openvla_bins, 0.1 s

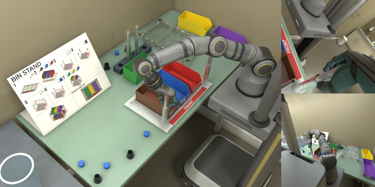R 109 38 1281, -1 67 75, 96 22 -18, 24, tips 13 21 105, 18 58 105, 4 58 105. Base. Camera 1146, 1 -67 -74

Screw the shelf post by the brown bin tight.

128 128 128 128 128 128 45 128 128 128 128 128 128 128 128 128 128 128 128
